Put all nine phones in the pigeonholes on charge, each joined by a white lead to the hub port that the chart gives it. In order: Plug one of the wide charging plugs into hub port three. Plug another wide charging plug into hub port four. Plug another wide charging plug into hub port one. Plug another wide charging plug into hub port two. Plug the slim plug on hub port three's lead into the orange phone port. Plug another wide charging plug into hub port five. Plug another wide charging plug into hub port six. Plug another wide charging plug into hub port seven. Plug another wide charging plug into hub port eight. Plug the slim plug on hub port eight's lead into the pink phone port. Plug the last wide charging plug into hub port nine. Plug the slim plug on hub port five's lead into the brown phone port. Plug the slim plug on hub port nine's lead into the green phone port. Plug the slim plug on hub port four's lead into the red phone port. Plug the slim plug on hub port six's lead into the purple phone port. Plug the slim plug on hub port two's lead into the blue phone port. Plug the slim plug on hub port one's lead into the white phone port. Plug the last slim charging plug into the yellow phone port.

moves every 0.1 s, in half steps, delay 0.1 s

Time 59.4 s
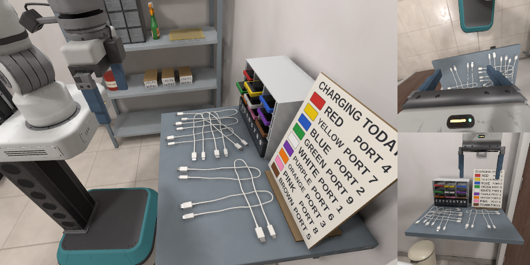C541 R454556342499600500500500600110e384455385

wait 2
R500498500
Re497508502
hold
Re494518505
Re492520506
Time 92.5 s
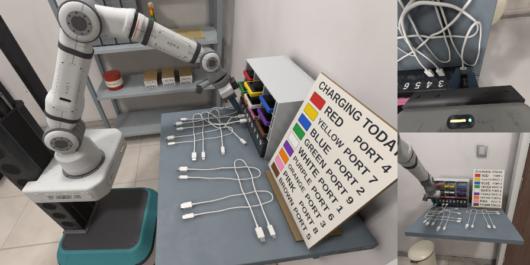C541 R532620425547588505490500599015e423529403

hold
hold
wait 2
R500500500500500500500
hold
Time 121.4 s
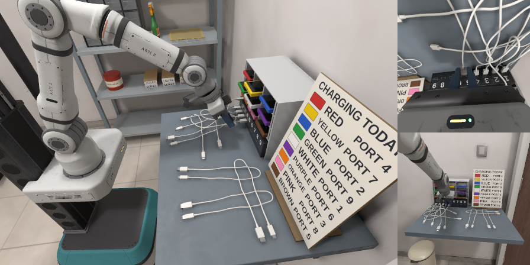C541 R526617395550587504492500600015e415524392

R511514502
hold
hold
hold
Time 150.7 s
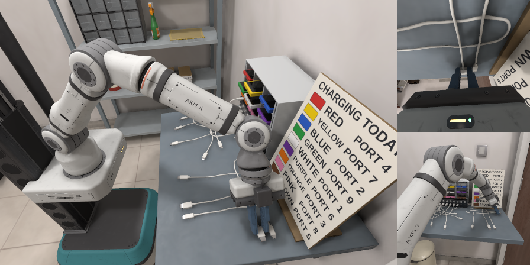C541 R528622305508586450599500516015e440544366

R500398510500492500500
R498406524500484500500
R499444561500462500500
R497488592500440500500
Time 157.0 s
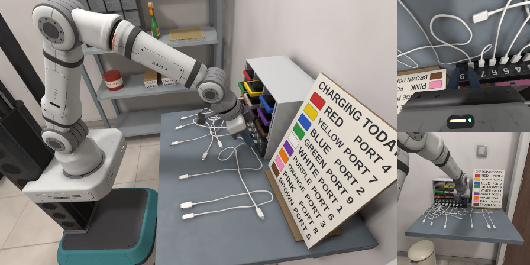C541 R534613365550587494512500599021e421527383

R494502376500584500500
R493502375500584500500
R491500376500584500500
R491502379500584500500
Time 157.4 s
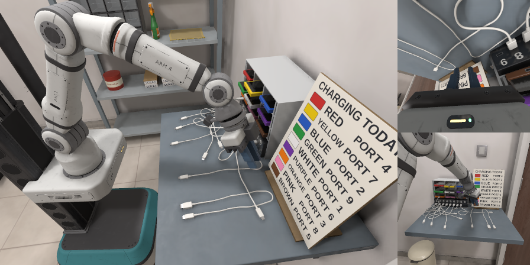C541 R533613340538587468565500576021e427531378

R491510386500580500500
R493520402500568500500
R494530439498542501500
R496532475498518501500
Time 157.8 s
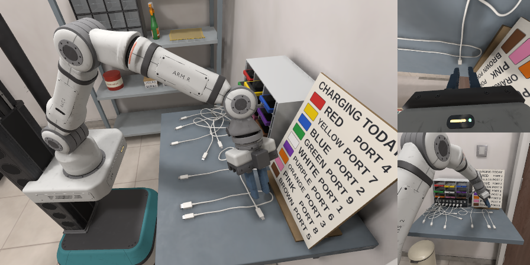C541 R531616318518587454594499535021e437540372

R498520497
R500508500
hold
hold
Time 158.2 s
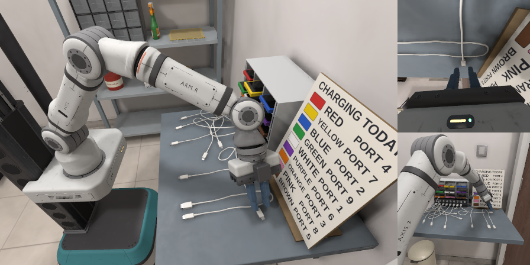C541 R531619317515587452595500531021e438540371

R500510503500496500500
R499520506500494500500
R499526506
R500524503500496500500
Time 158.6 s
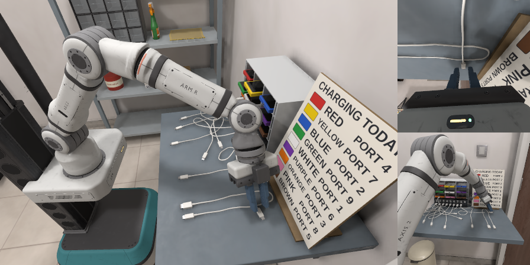C541 R531622318517587453594500533021e438541371

R498520501
R498514501
R500508500
hold
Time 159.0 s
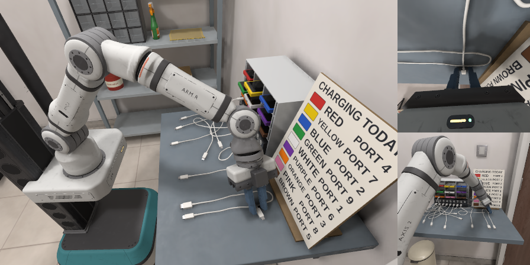C541 R531625318517587453594500535021e438541371

R500502500
R500502500500500500479
hold
hold
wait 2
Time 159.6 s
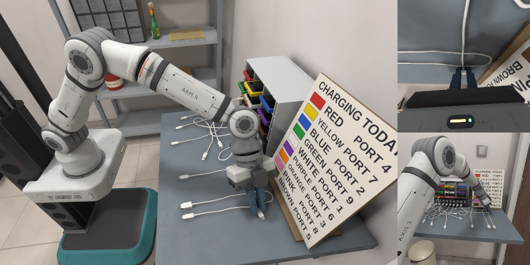C541 R531625318517586453594500535011e438541371

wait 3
R500486500
R500464500
R500428500
R500404503
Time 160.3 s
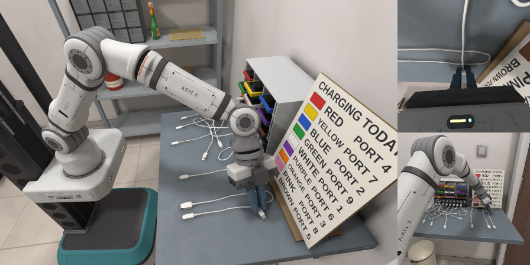C541 R531621318517587453594500535011e437539372

R498396517500492500500
R497404535500482500500
R494438572500464500500
R491476604500448500500
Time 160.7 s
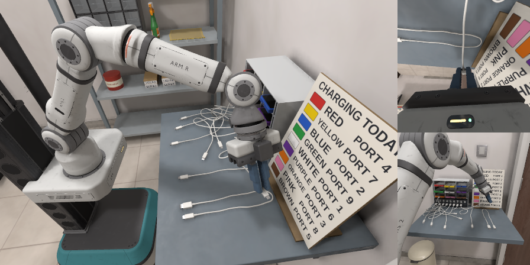C541 R530601323521587455591500542011e429533376

R489498621500440500500
R487500622500440500500
R490500623500440500500
R489500624500438500500
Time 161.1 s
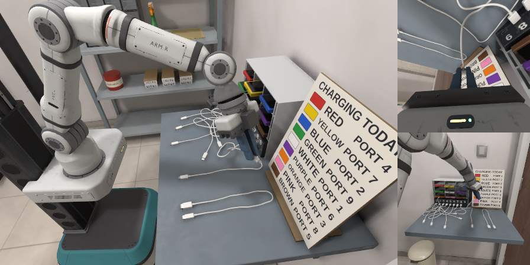C541 R528600347538586466566500575011e417525384

R489498624501438502500
R487498622501440502500
R489500624503440500500
R489502621502440499500
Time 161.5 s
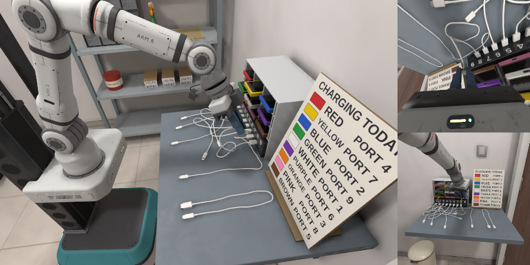C541 R525600375549587488523500597011e408522389

R500508613500444500500
R511518597500452500500
R524526562501470502500
R528524527
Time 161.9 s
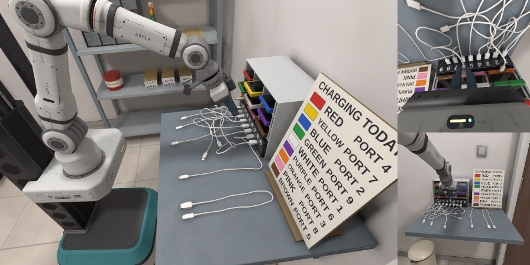C541 R526603394550586504492501600011e410522391

R520514507
hold
hold
hold
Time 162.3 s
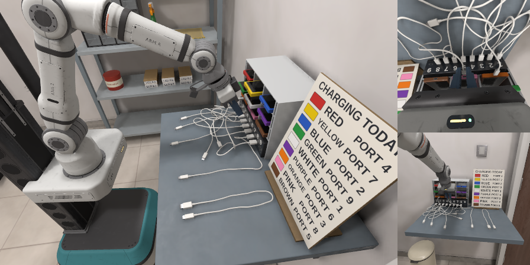C541 R529605396550587505490500599011e413523392

hold
hold
R504502499
R508502501
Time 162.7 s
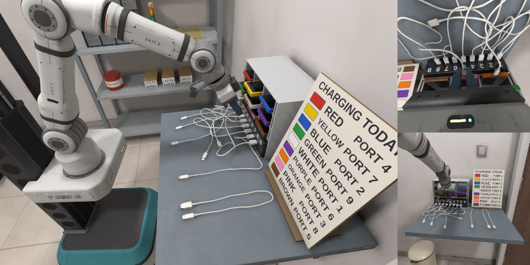C541 R529605396550587505490500599011e413523392

R511502502
R511502502
R511502502
R513500500
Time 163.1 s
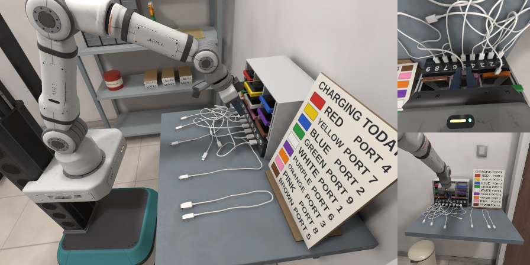C541 R532606396550587505490500599011e415524392

R511498502
R511498502
R514498502
R517498502
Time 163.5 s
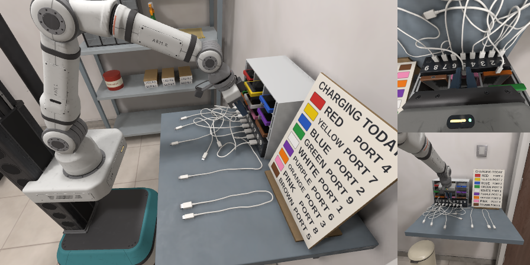C541 R533606396549587505490500599011e417525392

R518498501
R518498501
R521498501
R522500503501500494500
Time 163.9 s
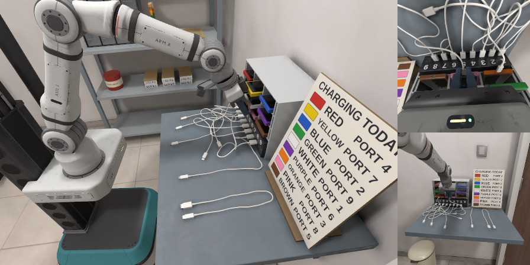C541 R534606396547588505490500599011e419526392

R503500500500500497500
hold
hold
hold
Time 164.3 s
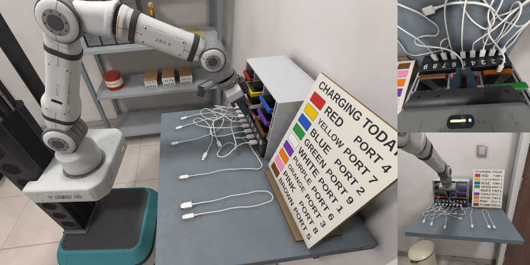C541 R535606396548587505490500599011e418526392

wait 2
R501500502500500497510
R501498502500500497508
R501498502500500497500
R500500500
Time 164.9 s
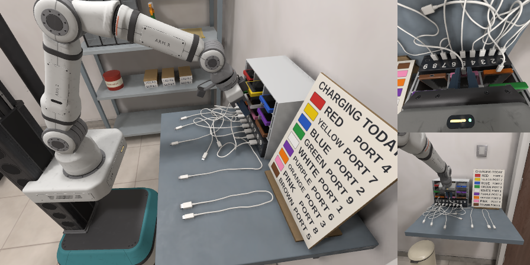C541 R535605396549587505490500599019e418525392

R493494498
R483484498
R466474488500508500500
R448466474500524500500
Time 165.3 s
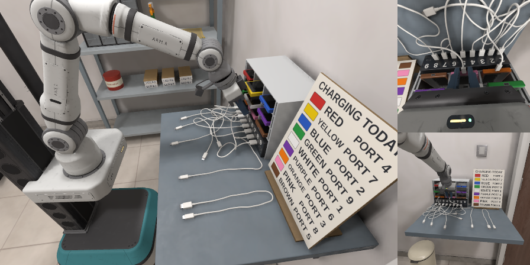C541 R532603395550587504491500600019e414524392

R442472454500548500505
R449488436500572500500
R456506423501590502500
R457512417501596502500
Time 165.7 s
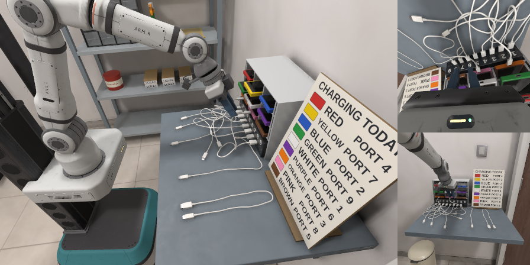C541 R520600381545587479544500590024e406521392

R455510414500598500500
R452512413500600500500
R453512415500600500500
R452512416498600501500
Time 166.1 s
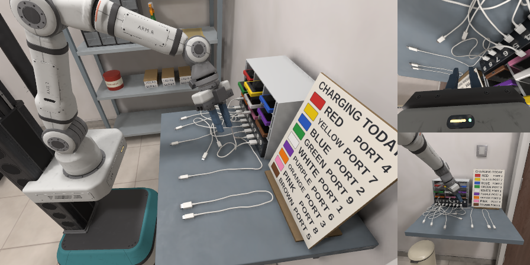C541 R512602366525587457587499549024e409522391

R452512416498600501500
R450512417501600502500
R450512420501600502500
R451512422500598500500
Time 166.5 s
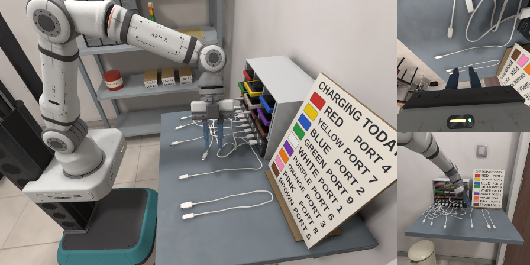C541 R502604349491587452598500481024e419526387

R452512423500598500500
R450510425500598500500
R452510426501598502500
R452512426501598502500
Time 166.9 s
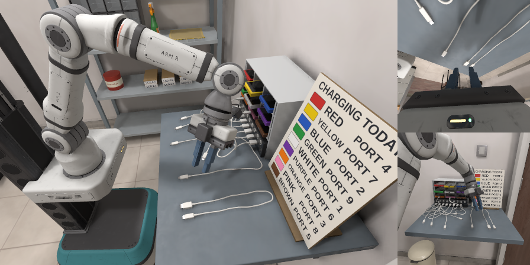C541 R492606334462587469563500422024e428532376

R459524433500588500500
R470546450498566501500
R482560473498540501500
R493556488
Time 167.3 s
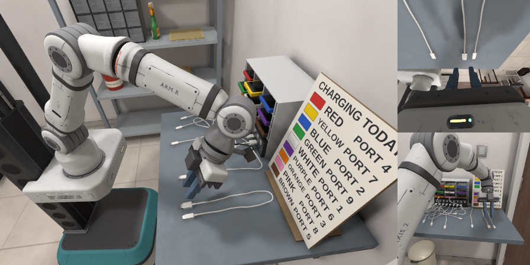C541 R486614324451587491519500402024e433539365

R498536497
hold
hold
hold
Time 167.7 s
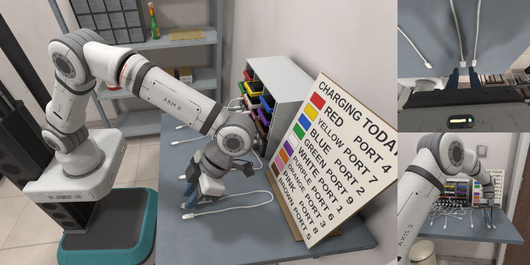C541 R485619323451587491518500402024e434540364

hold
R501510502
R500520503
R500526503
R500524500500502500500
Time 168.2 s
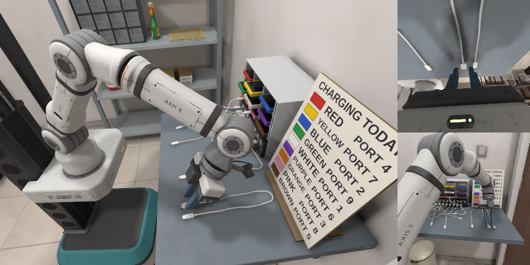C541 R485622324451587491518500402024e435540364

R500520500
R500514500
R500508500
hold
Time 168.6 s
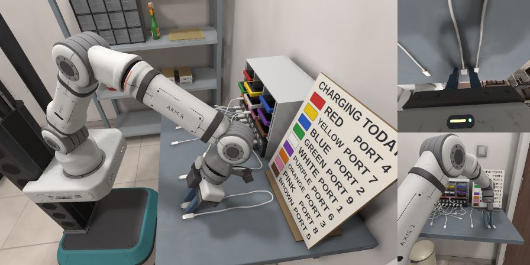C541 R485625324451587491517500401024e436541364

R500504500500500500476
hold
hold
hold
hold
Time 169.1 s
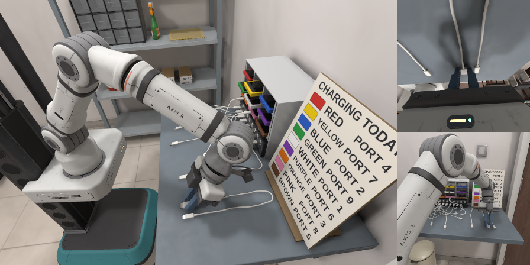C541 R485625324451587492517500401015e436541364

hold
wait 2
R490488497
R478472494
R458442491
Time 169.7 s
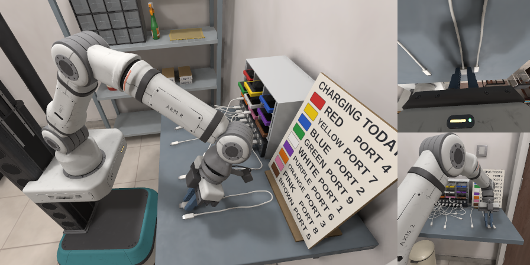C541 R484623323451587491517500401015e434539364

R450424490500494500500
R462426493500468500500
R486444498500436500500
R515472504498412501500
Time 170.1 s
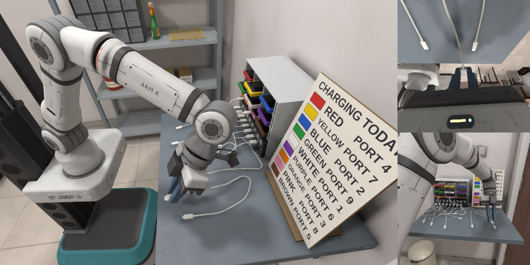C541 R477610322454587481538500407015e423531369

R536490505498400501500
R546502508498394501500
R549502508500394500500
R548502511500394500500
